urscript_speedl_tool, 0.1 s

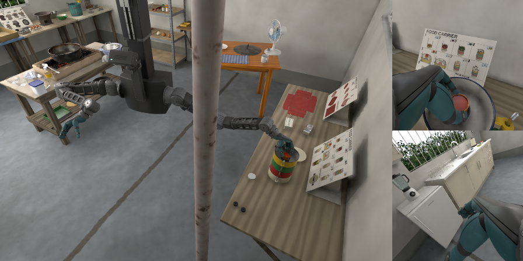R -758 922 997, -4 55 -83, -98 12 13, 96, tips 15 -12 123, 21 106 124, 4 106 125, -13 107 122. L 539 1025 940, 11 79 -61, -98 -1 -18, 23, tips 14 -20 125, 15 -72 125, 6 -45 63, -10 -42 56. Base. Camera 1219, 0 66 75, 100 1 0

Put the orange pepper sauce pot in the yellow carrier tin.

speedl(in_tool([0.000, 0.000, 0.000, 0.00, 0.00, 0.00]), a=5) # right
rq_move(0) # right
set_thumb([0.000, 0.000, 0.000]) # right
set_index([0.000, 0.000, 0.000]) # right
set_middle([0.000, 0.000, 0.000]) # right
set_ring([0.000, 0.000, 0.000]) # right
speedl(in_tool([-0.012, 0.001, 0.015, 0.00, 0.00, 0.00]), a=5) # left
rq_move(236) # left
set_thumb([0.000, 0.000, 0.000]) # left
set_index([0.000, 0.000, 0.000]) # left
set_middle([0.000, 0.000, 0.000]) # left
set_ring([0.000, 0.000, 0.000]) # left
set_base([0.000, 0.000, 0.00])
